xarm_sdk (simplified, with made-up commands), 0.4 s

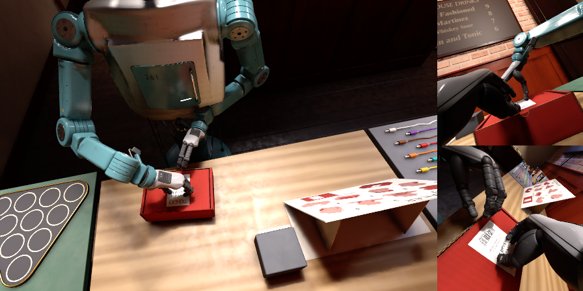R 439 8 91, 1 0 -100, 3 100 0, 37, tips 16 20 124, 21 72 125, 4 72 125. L 345 20 107, 72 -40 -56, -64 -10 -76, 18, tips 16 -30 125, 21 -63 126, 5 -63 125. Base. Camera 766 171 808, -57 -2 -82, 5 100 -6
right.set_servo_cartesian([439.2, 7.7, 90.7, -179.8, 0.4, 178.3])
right.set_gripper_position(324)
right.move_thumb(16.4, 20.5, 124.5)
right.move_index(20.6, 72.3, 125.0)
right.move_middle(4.2, 71.8, 124.8)
left.set_servo_cartesian([345.4, 20.3, 107.0, -126.5, -19.1, -105.3])
left.set_gripper_position(157)
left.move_thumb(15.7, -30.4, 124.6)
left.move_index(20.9, -63.3, 125.7)
left.move_middle(4.5, -62.8, 125.1)
base.move(0.0, 0.0, 0.0)

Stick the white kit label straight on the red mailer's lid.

right.set_servo_cartesian([439.3, 6.0, 77.7, -179.8, 0.0, 178.3])
right.set_gripper_position(309)
right.move_thumb(12.8, 24.3, 124.4)
right.move_index(21.1, 74.2, 126.1)
right.move_middle(4.1, 73.8, 126.7)
left.set_servo_cartesian([345.4, 21.5, 107.6, -126.5, -19.2, -105.2])
left.set_gripper_position(154)
left.move_thumb(16.3, -30.3, 124.7)
left.move_index(21.0, -63.2, 125.7)
left.move_middle(4.5, -62.1, 124.5)
base.move(0.1, -0.1, 0.0)
